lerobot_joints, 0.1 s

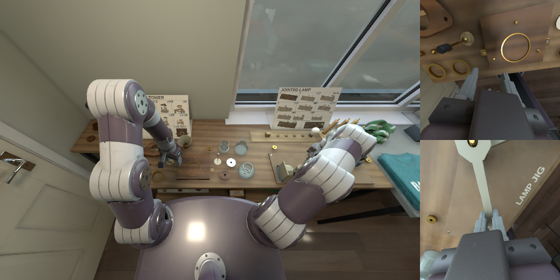R joints 50 51 25 58 -2 46 7, 383 -573 91, -3 0 -100, -82 -57 2, 14. L joints 0 24 14 126 0 16 -20, 357 187 152, 0 0 -100, -35 -94 0, 50. Torso joints 785. Base. Head 0 54. Camera 15 -2 821, 58 0 -81, 0 -100 0
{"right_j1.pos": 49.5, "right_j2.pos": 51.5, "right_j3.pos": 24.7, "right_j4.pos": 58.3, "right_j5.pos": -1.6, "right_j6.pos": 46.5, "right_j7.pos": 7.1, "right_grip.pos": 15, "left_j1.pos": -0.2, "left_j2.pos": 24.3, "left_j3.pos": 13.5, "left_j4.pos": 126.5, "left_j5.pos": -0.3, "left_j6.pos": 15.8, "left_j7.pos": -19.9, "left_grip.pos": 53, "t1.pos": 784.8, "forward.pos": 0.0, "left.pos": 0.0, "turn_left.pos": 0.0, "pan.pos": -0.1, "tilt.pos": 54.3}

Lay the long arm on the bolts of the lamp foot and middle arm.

{"right_j1.pos": 49.5, "right_j2.pos": 51.7, "right_j3.pos": 25.0, "right_j4.pos": 58.3, "right_j5.pos": -1.5, "right_j6.pos": 45.6, "right_j7.pos": 7.2, "right_grip.pos": 0, "left_j1.pos": -0.1, "left_j2.pos": 24.4, "left_j3.pos": 13.5, "left_j4.pos": 126.5, "left_j5.pos": -0.2, "left_j6.pos": 15.8, "left_j7.pos": -19.9, "left_grip.pos": 53, "t1.pos": 784.8, "forward.pos": 0.0, "left.pos": 0.3, "turn_left.pos": 0.0, "pan.pos": -0.1, "tilt.pos": 54.3}
